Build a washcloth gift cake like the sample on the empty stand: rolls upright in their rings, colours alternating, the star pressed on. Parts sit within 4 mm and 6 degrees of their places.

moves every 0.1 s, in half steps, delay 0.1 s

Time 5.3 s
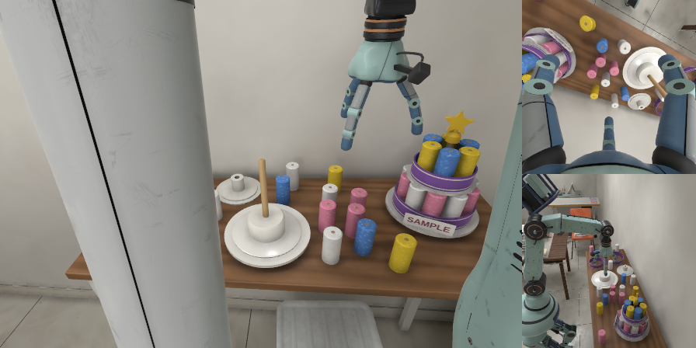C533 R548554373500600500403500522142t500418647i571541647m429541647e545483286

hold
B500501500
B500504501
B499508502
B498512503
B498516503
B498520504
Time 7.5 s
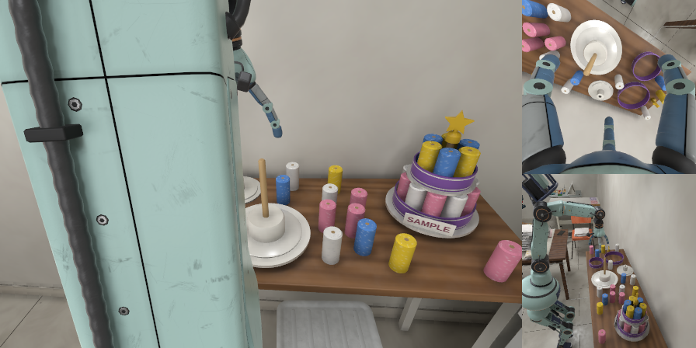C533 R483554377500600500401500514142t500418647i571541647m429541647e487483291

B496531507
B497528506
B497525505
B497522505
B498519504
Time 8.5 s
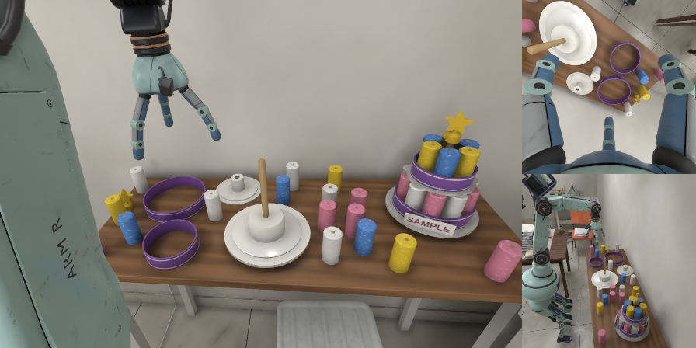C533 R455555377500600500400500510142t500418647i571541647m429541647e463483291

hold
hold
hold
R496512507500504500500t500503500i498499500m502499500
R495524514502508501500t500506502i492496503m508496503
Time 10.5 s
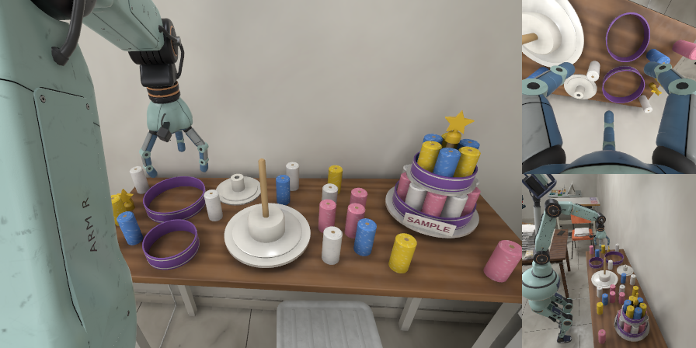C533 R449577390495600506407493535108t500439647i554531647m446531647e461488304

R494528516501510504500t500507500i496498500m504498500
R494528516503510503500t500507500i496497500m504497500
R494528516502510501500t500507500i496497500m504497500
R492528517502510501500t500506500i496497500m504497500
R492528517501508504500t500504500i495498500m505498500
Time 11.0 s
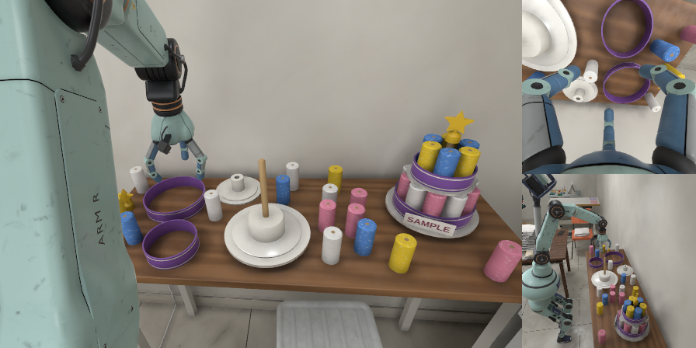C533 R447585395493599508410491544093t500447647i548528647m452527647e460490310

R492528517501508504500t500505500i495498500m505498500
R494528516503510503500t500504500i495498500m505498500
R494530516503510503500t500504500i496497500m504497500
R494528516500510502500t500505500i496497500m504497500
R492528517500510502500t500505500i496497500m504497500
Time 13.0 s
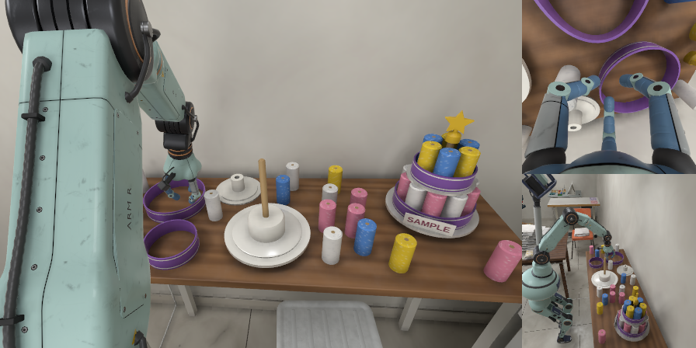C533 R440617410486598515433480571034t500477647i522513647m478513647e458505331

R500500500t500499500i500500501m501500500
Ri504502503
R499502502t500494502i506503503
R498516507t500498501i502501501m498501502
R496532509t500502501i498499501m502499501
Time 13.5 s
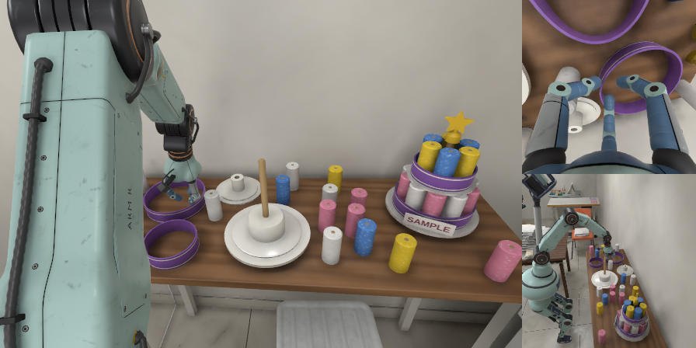C533 R440617411486598515433480571028t500478646i519511646m482511646e458505332

R496540507t500503499i495497498m504497498
R499540502t500504500i496498500m504498500
R500536500t500503499i496498498m504497498
R500532500t500508497i491495496m509494496
R500520500t500502499i497499499m502499499
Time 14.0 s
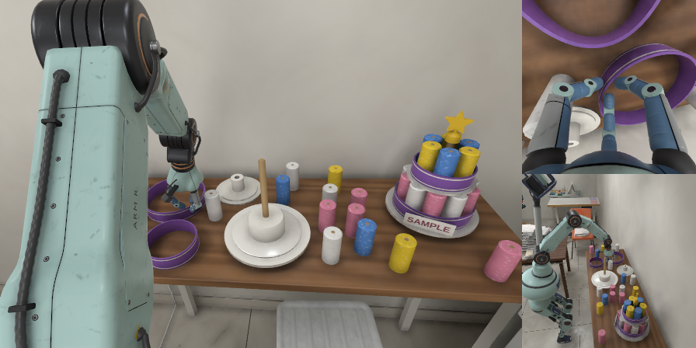C533 R439627412486598515433480571020t500482646i515509646m485509646e457510337

Rt500506498i492496497m507496497
Rt500499501i501501501m499501501
Rt500504499i495497498m505497498
Rt500509496i490494494m511494494
R500496500t500512494i486492491m514492491
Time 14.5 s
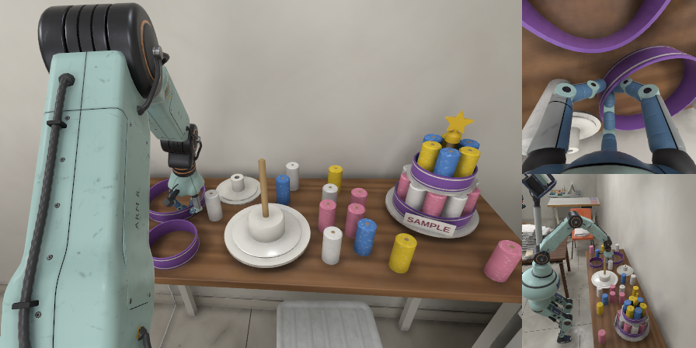C533 R439630412486598515433479571007t500487644i509505643m491506643e457511338

R500476500i488493492m512492492
R500450500500502500500t500510495
R501420498500506500500i489493493
R505400495500508500500m512492493
R510390491500510500500
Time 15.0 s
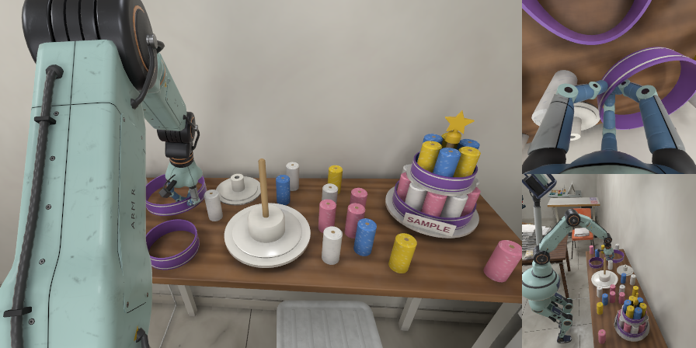C533 R440620412486598515434480573001t500490644i506504642m494504642e457507333

R514392490500510500500
R521392484498510500500t500511495i488492492m512492492
R530396478498512500500
R538400472500512500500
R544408464500510500500m513492491
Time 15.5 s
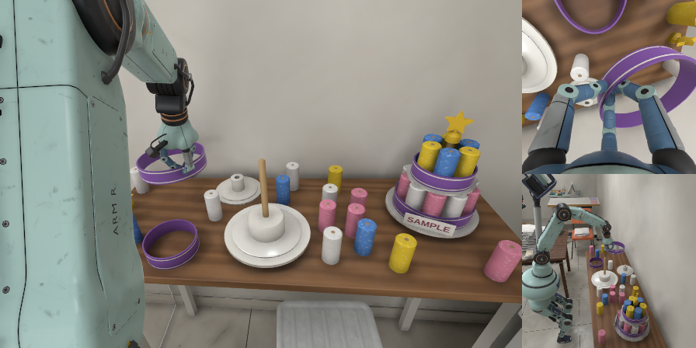C533 R445590408488598517442479579000t500490644i506504643m494504643e460495318

R555416455498510500500t500512494i487492491
R563428449498512499500
R573442444500512498500
R577452439500510500500
R583464436498510500500
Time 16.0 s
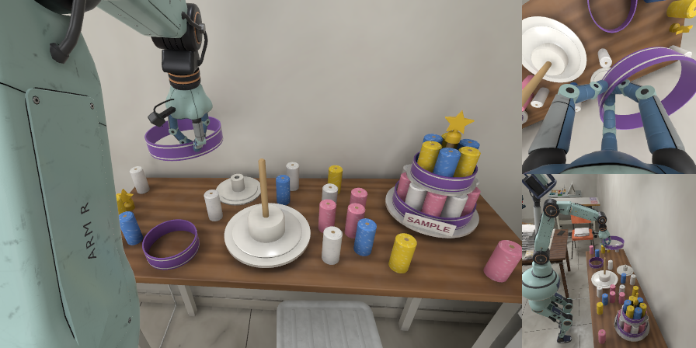C533 R460569395490598518451479584000t500490644i506504643m494505643e464486300

R586476433498510500500
R588488432500510498500
R586500433500512498500
R584518433498514499500
R581538436498514499500
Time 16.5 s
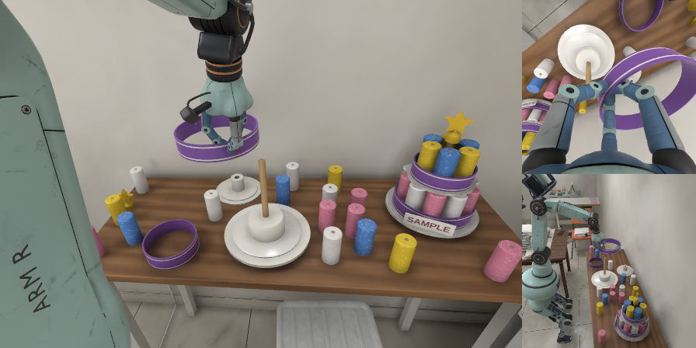C533 R483563377491598519459479589000t500490644i506504643m494505643e464482285

R569560447500514498500
R557582457500514500500
R540598469500512500500
R524606480500512498500
R512610489500512498500
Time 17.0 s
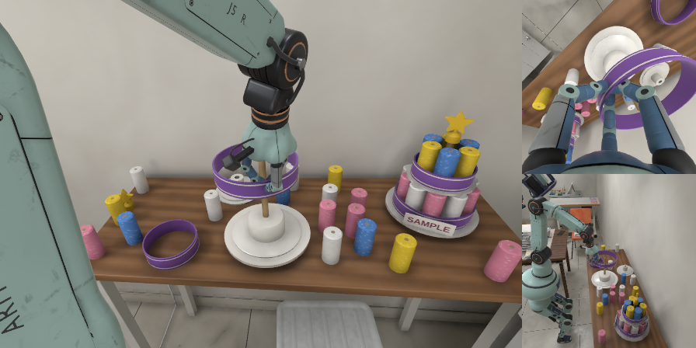C533 R500581364493598520471479593000t500490644i506504643m494505643e464482285

R505610495500510498500
R501606498
R500598500
R500578500502502500500
R500550498
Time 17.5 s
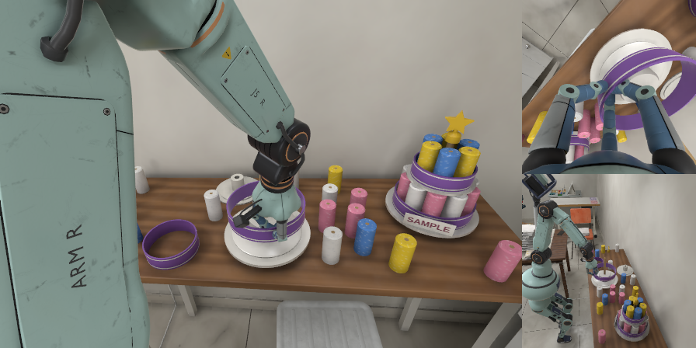C533 R502610363495598519477480595000t500490644i506504643m494505643e473487299

R500524498
hold
hold
R499508502502500500500
R497518503504500499500
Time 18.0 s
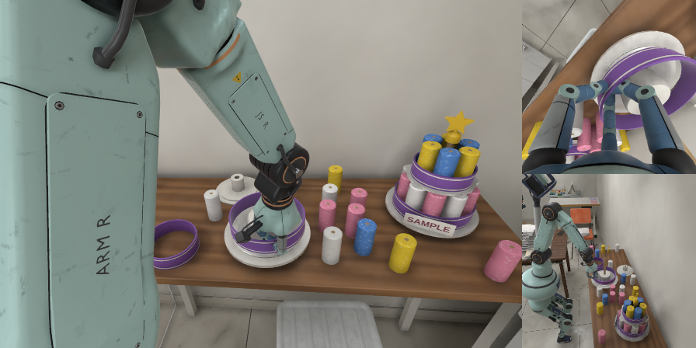C533 R502617363495598520477479595000t500490644i506504643m494505643e475489304

R497522503504500501500
R498518500
R500516500
R500514500
R500510500
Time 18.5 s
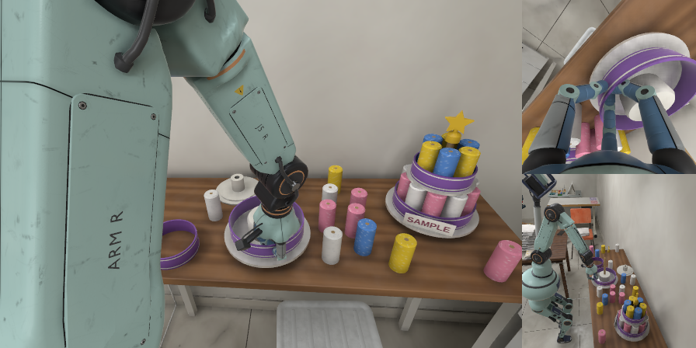C533 R501622363495597522477477595000t500490644i506504643m494505643e477490307

hold
hold
Rt500506497i494496496m507495496
Rt500499500i499500500m501500500
Rt500498500i502501500m498501500
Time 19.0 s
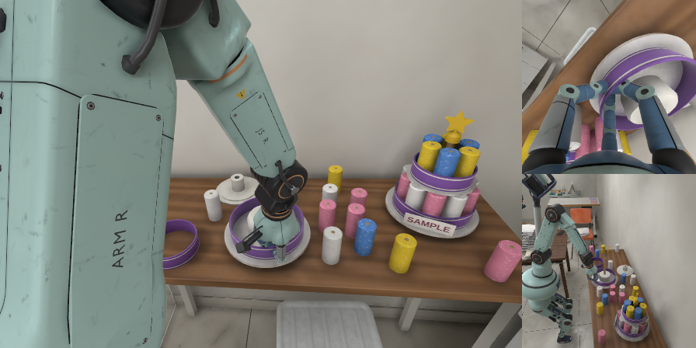C533 R501623363495597523477477595000t500490644i506504643m494505643e477491308

Rt500496500i503502500m496502500
Rt500496500i504502500
Ri503501500m497501500
Ri503501500m498501500
Rt500497501i504502502m496502502
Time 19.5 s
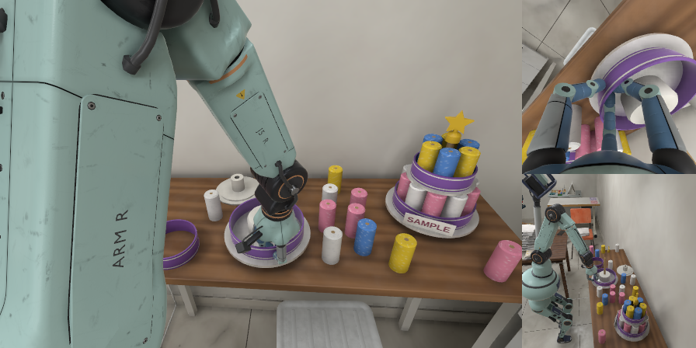C533 R501623363495597523477477595010t500485645i510507643m490507644e477491308

Rt500497501i505502502m495502502
Rt500497501i505502502m495502502
Rt500498501
Rt500498501i503501501m497501501
R500488500
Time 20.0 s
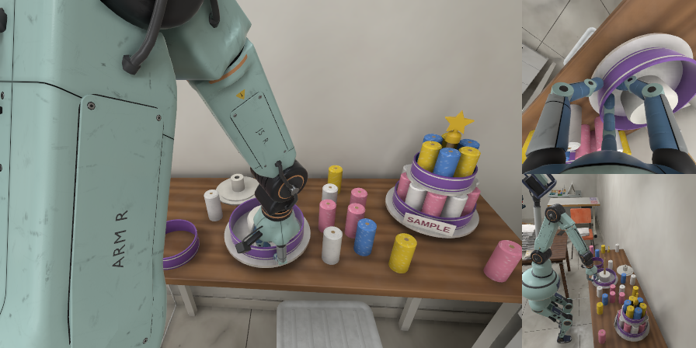C533 R501623363495597523477477595020t500482646i515509645m485509646e477491308

R500470500
R500456502t500498500i502501500m499501500
R505450505498500499500
R518452516496500499500t500496500i504502500m496502500
R536462530491500498500
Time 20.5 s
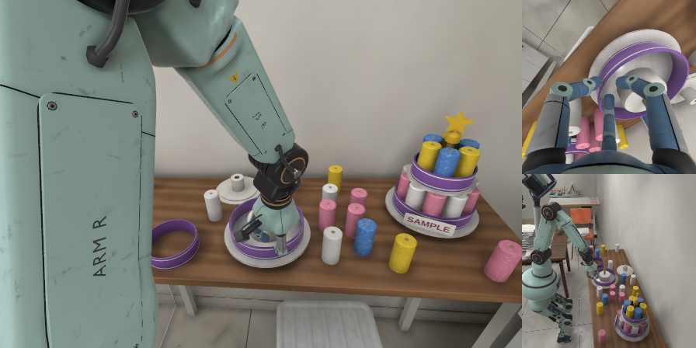C533 R502615364495597522477477595025t500479646i518510646m483510646e474488302

R549472539489502499500t500495500i505503500m495503500
R555480546489502499500
R560482549489502499500t500495500i505503500m495503500
R562484550491502498500t500496500
R564486550491500496500t500494500i505503500m495503500
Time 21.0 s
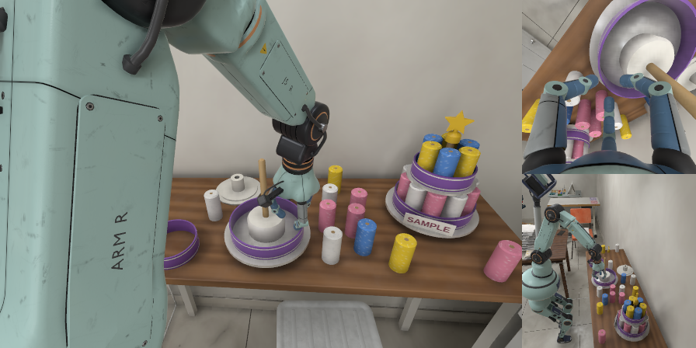C533 R515607374497599513478486597038t500473646i524514646m477514646e479491308

R565488552491500496500t500496500
R565490552491502498500t500495500i505503500m495503500
R564494550491502498500
R552506541491502496500t500496500i504502500m496502500
R529524526493500496500t500497500
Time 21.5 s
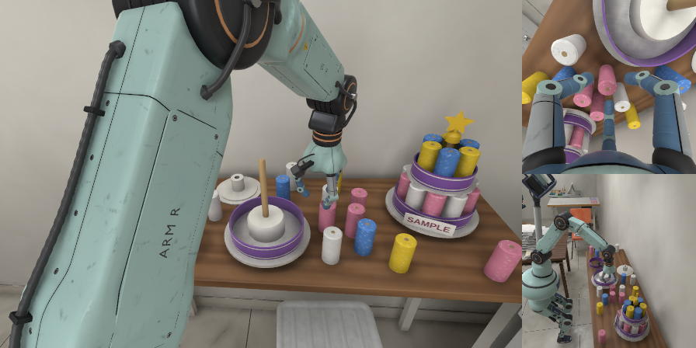C533 R532603387499600504479496598053t500466646i530517646m470517646e489502321

R511526512495500497500
R503514503
hold
hold
R501516504t500501500i499500500m501499500
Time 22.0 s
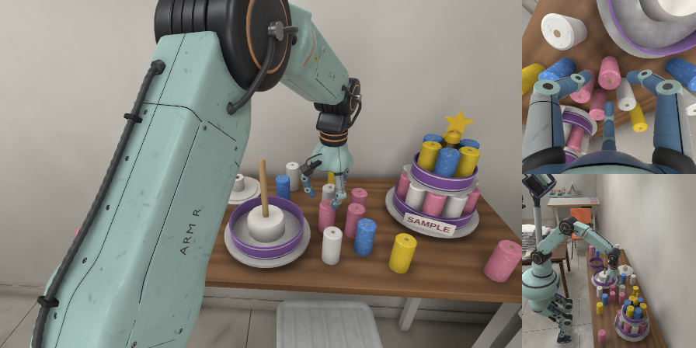C533 R536608391500600500480500598059t500463646i532519646m468519646e493507326

R501532506t500501500i500500501m500500501
R501538504t500505499i495497499m506497499
R500532500t500501500i499500500m501500500
R500520500t500506499i492495498m508495498
R500506500t500499501i501501501m498501501
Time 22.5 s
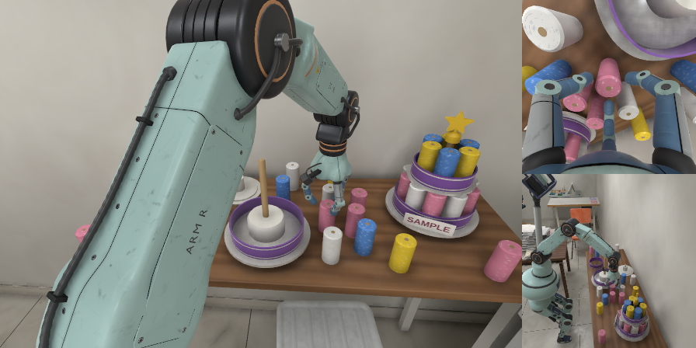C533 R537615391500600500480500598052t500466646i530517646m471517646e494510329

hold
Rt500504501i497498501m504498501
Rt500512500i490494500m511494500
Rt500513500m511493500
Rt500503499i497498499m504498499
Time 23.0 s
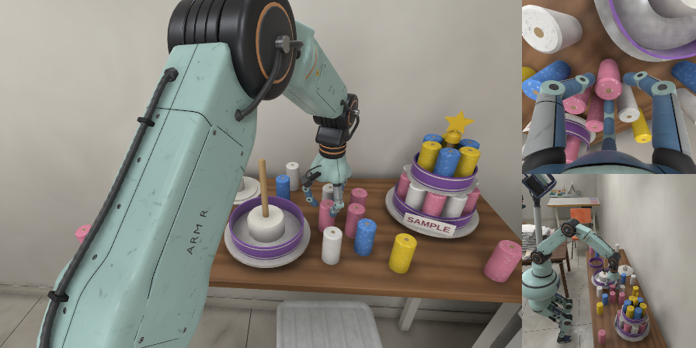C533 R537615392500600500480500598042t500471647i526515647m475515647e494510329

Rt500507496i490494495m511494494
Rt500514493i482490491m518489490
R500498500t500517493i479489490m520488489
R498482500
R496464499500498500500
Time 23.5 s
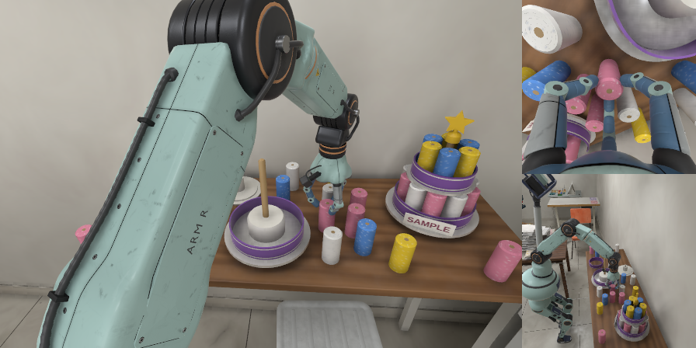C533 R537615391500600500480500598036t500474646i523513646m478513646e494510329

R483444490500492500500i480489490
R466430482500488500500
R455422476500486500500
R448420474499486502500
R444422473499484502500
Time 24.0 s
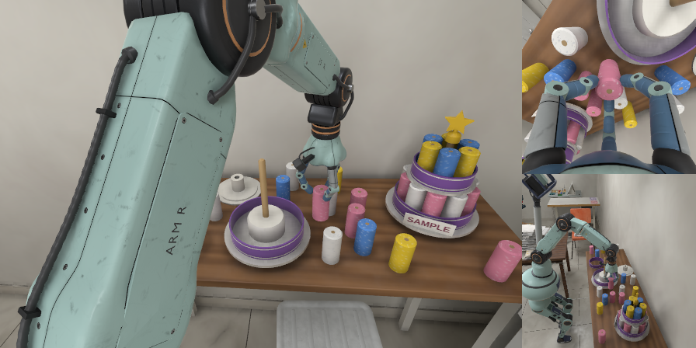C533 R530600388501600500472500596036t500475646i523513646m478513646e488501321

R443424471500484500500
R443428469500486500500
R448438472498488500500
R462472481498488500500
R477506491499490502500
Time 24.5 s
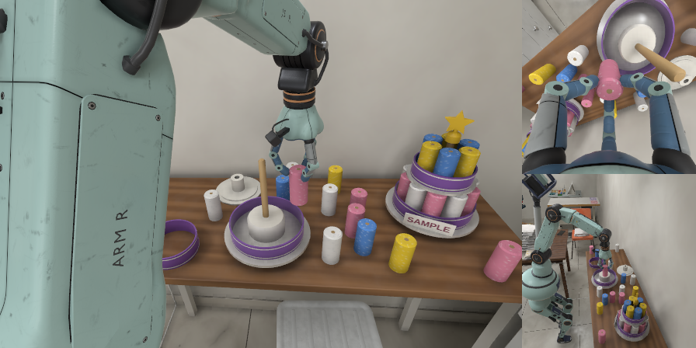C533 R515580380501600501460500591036t500475646i523513646m478513646e476490307

R491514498499494502500
hold
hold
hold
R501518498
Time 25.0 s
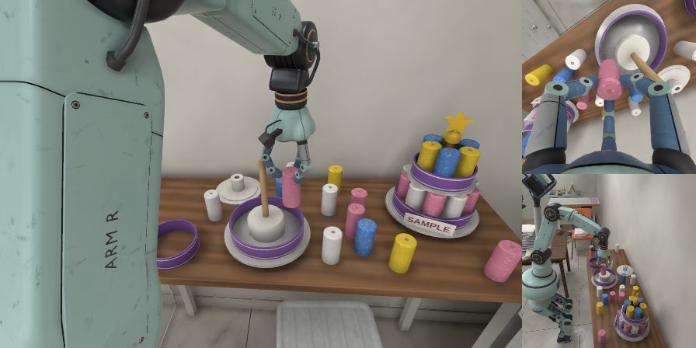C533 R512581379500600500455500589036t500475646i523513646m478513646e475490306

R503536495500500502500
R503548497
R501552498
R500552498
R500550500
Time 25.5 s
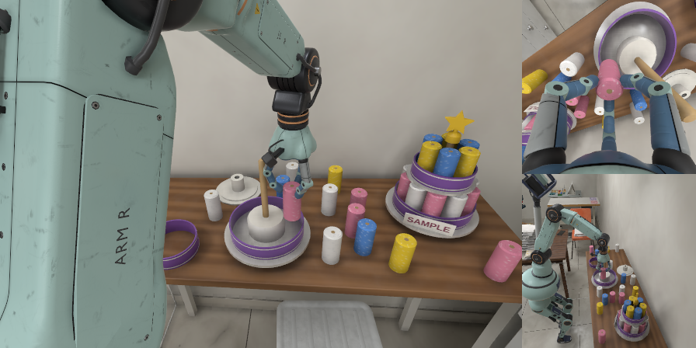C533 R513592378499600500455500589036t500475646i523513646m478513646e477491309

R500548500
R500542500
R500536500
R500532500
R500526500
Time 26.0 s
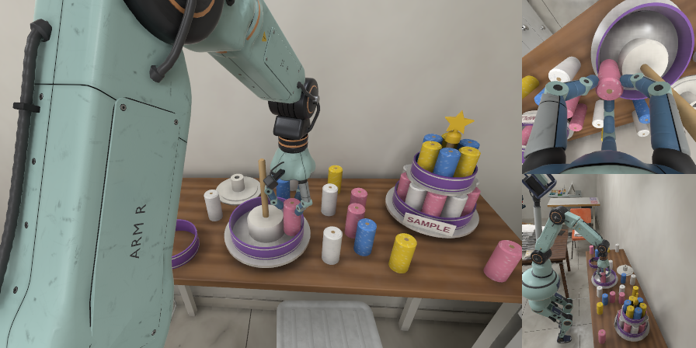C533 R513604378499600500455500589036t500475646i523513646m478513646e479494314

R500520500
R500510498
hold
hold
hold
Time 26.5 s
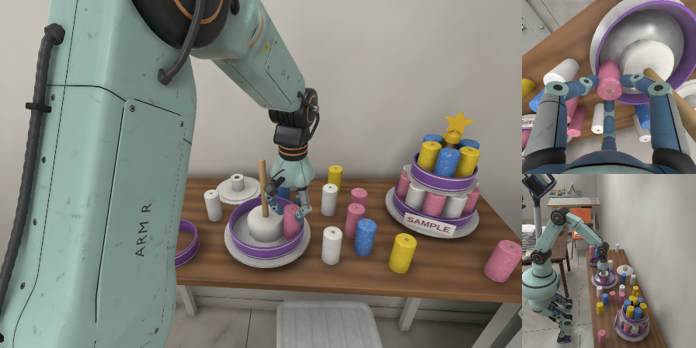C533 R513607378499600500455499589036t500475646i523513646m478513646e480495315

Rt500511495i485492493m515492493
Rt500504499i495497498m505497498
Rt500499500i501500500m499500500
Rt500497500i503501500m497501500
Rt500495500i504502500m496502500
Ri503502500
Rm497502500
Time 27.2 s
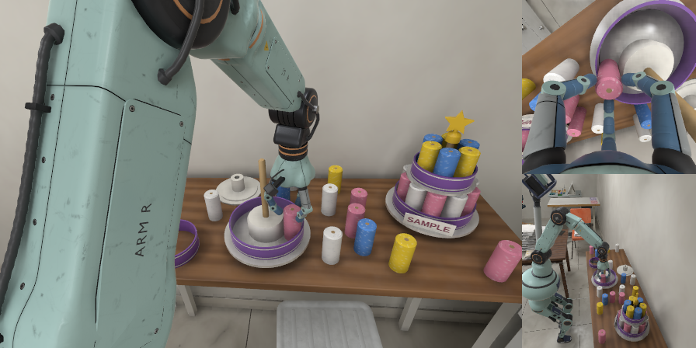C533 R513607378499600500455499589044t500470646i527515646m474515647e480495315

Rt500499500
R500498500t500499500
R500482500
R502464500t500498500i501501500m499501500
R515458492500494500500
R533460485500486500500t500497500i502502500m498501500
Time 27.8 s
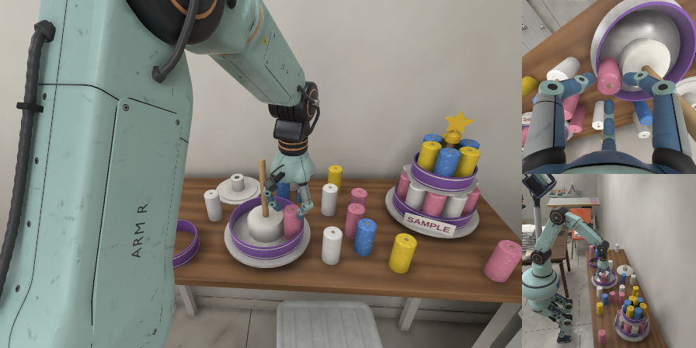C533 R513603378499600500455499589049t500468647i528516646m472516647e479494313

R557480471500478500500i502501500m498501500
R576506458500472498500t500497500i503502500m497502500
R581526455500470498500m498501500
R570536459500472498500t500498500i502501500m498501500
R543540475500480498500
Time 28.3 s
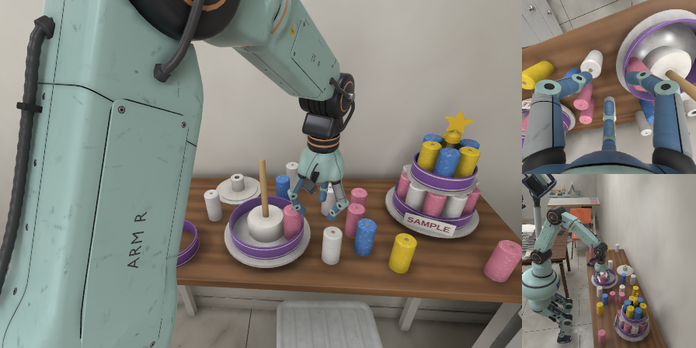C533 R529601370500600500437499578056t500464647i531518647m469518647e484494310

R516536490500486498500
R504522499
R500508500
hold
hold
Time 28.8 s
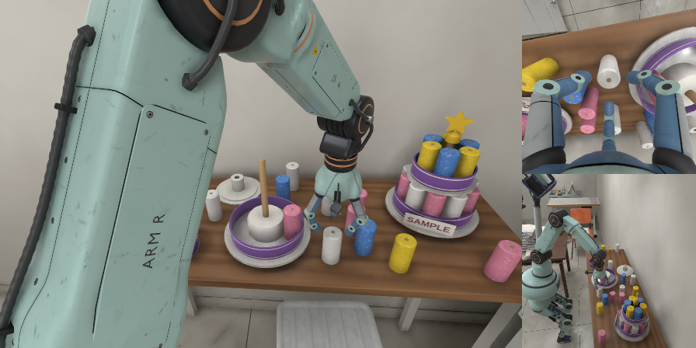C533 R534608366500600500429500570058t500463647i532519647m468519647e488496312

R500516500
R500532498t500501500i499499500m501499500
R500536498t500505499i494496499m507496499
R500528500t500501500i499500500m501499500
R500518500i500500501
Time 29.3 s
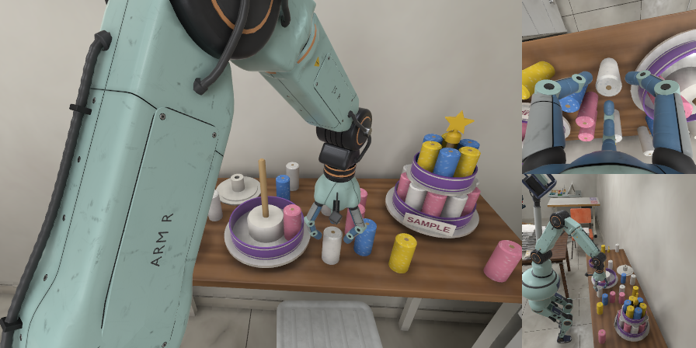C533 R534614366500600500429500570052t500465646i529517646m471517646e489497314

Rt500499500i502501500
Rm499501500
Rt500506500i494497500m505497500
Rt500511500i490494500m511494500
Rt500511500i490494500
Rt500503500i498499499m502499499
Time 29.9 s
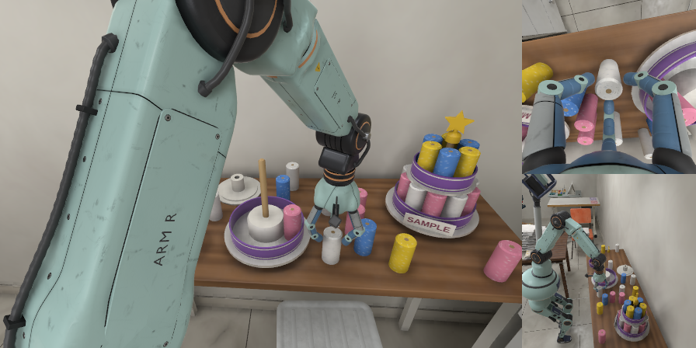C533 R534615366500600500429500570049t500468646i528516647m472516647e490498315

Rt500504498i494496497m506496497
Rt500510495i486492493m515491493
R500496500t500516493i480488490m520488490
R500478500500498500500t500515494i481489491
R499454502500496500500
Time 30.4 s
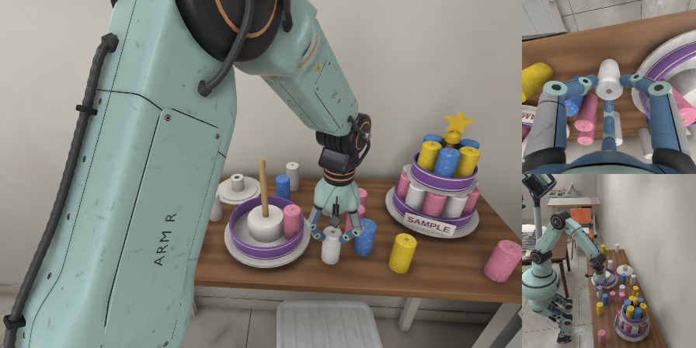C533 R534615366500600500429500570036t500474646i523513646m477513646e490498315

R494424508500492500500
R487406514498488500500
R476400527498486500500
R465408540500484502500
R452418555500484502500
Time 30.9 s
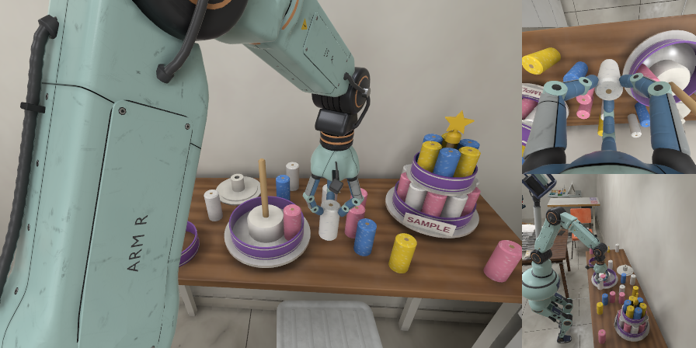C533 R531595369501600500423501564036t500474646i522513646m477513646e483493309

R444432564500484500500
R437448570500486500500
R437466568500486502500
R457498548500490502500
R480522526500492500500
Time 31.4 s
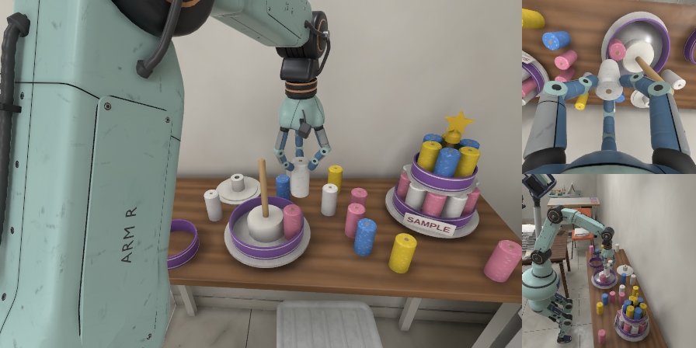C533 R516578386501600500415500552036t500474646i522513646m477513646e478493311

R492522510
hold
R500500500500500502500
hold
hold
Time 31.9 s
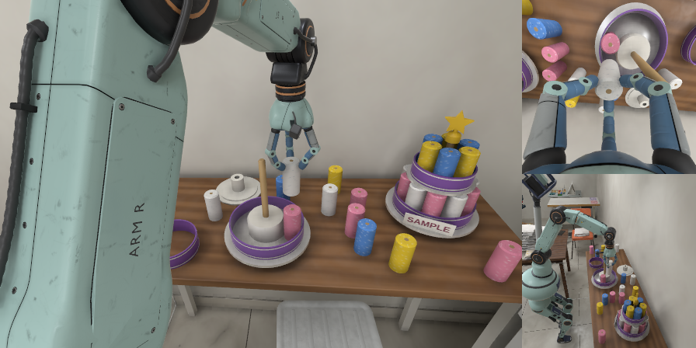C533 R513581390501600500413501549036t500474646i522513646m477513646e478494314

R501518498501500498500
R501538498
R501548498500500498500
R500550500
R500552500
